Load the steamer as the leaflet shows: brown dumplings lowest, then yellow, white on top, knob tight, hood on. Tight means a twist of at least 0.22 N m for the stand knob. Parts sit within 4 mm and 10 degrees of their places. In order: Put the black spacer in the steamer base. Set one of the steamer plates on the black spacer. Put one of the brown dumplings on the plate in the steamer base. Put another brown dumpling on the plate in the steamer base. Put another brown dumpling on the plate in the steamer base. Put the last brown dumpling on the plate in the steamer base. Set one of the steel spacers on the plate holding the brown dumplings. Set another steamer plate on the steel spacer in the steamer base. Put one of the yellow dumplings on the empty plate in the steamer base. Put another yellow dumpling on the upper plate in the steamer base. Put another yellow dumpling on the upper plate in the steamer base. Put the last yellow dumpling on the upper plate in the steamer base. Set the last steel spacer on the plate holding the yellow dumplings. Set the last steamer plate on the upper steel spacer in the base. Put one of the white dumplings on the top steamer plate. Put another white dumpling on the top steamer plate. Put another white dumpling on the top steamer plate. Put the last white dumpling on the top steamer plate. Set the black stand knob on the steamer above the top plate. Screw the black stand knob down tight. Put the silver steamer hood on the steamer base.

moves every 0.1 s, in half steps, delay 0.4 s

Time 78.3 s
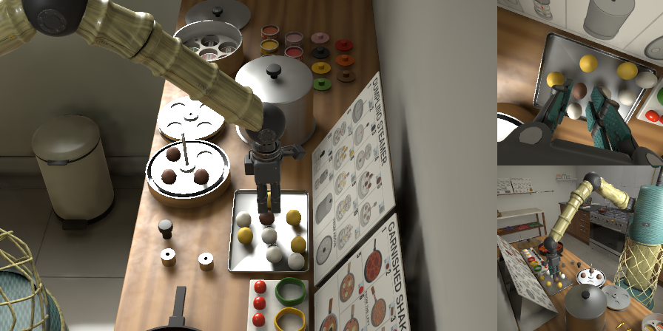C545 R503819545500600500500500400033e413681537

R494512500500494500510
R488526498500488500500
R488534496500488500500
R492532498500492500500
R496530500
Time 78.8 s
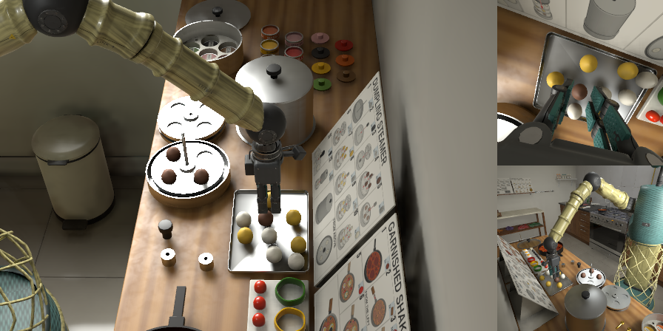C545 R503819545500600500500500400033e413682537

R498528500
R498528500
R500524500
R500512500
hold
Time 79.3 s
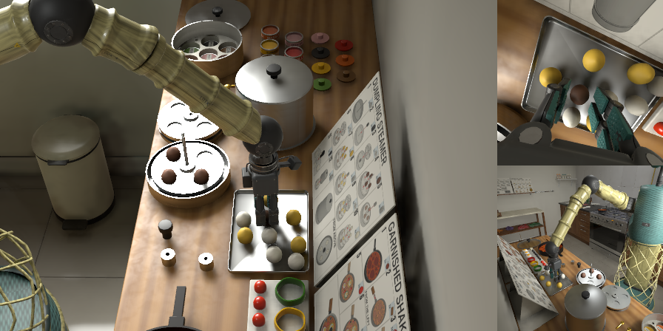C545 R501828545500600500508500400043e415686536

hold
hold
R500500502500500500490
hold
hold
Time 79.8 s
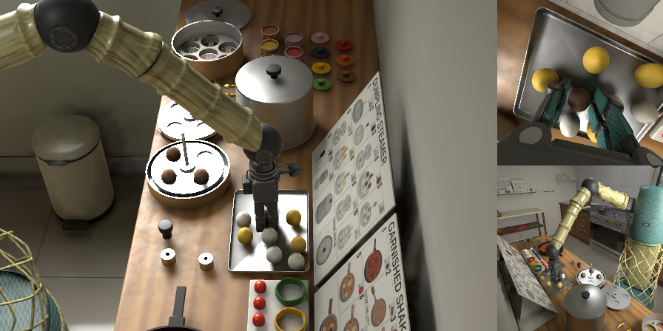C545 R501833545500600500508500400043e416689536

hold
hold
hold
hold
R500496500
R500480500
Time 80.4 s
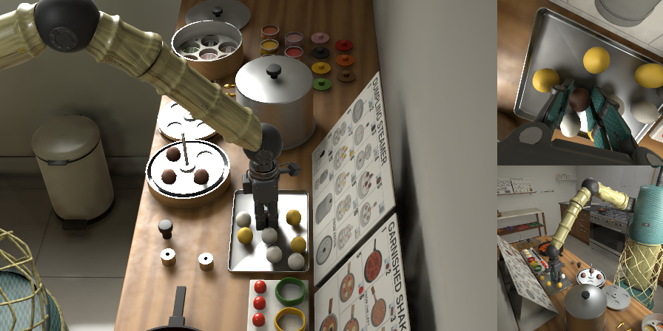C545 R501833545500600500508500400033e416689536

R500460500
R498444500
R498442502
R498464502
hold
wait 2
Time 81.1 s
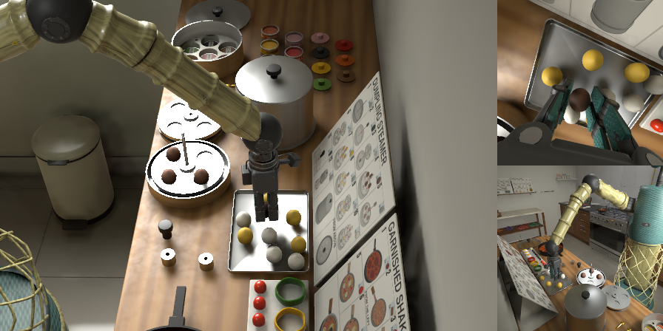C545 R501823545500600500508500400033e414684535

R486494516500490500500
R471490537500480500500
R459488553500474500500
R454490561500470500500
R448490567500466500500
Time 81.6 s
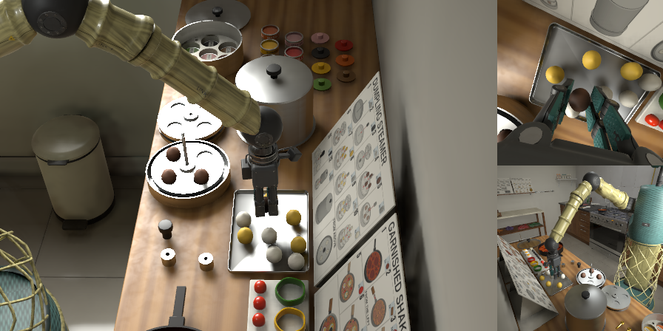C545 R500821545500600500509500400033e413681535

R448488567500464500500
R446488567500464502500
R448488569500466502500
R448490569500466500500
R448490565500466500500
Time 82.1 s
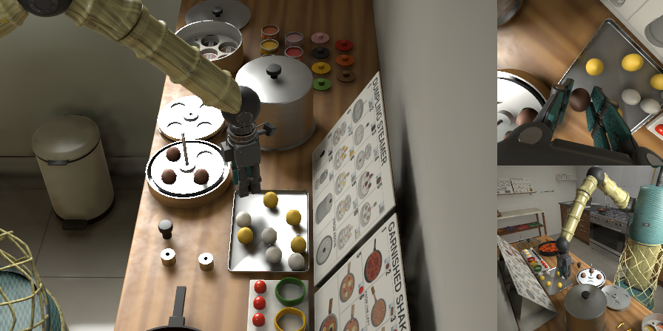C545 R488818561500600500536500407033e409673540

R452494561500468502500
R457496553500472502500
R461496549502474500500
R463498545502476500500
R469504539500480500500
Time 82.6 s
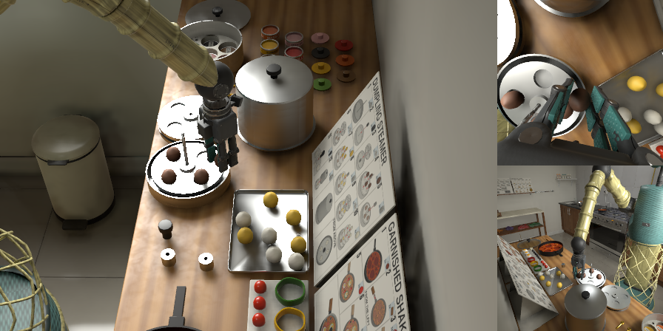C545 R472816581500600499567500426033e403665549

R479512529500486500500
R488524518500492502500
R494532506
R498534500
R500528500
